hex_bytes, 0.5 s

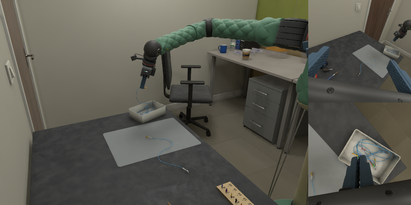R -74 450 1232, -29 96 6, 8 -4 100, 4. L 363 124 571, -86 29 41, 45 6 89, 110. Camera 637, -1 41 91, 100 2 0

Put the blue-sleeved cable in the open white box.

7857A9B7C8097DE802F42800800800800800800000
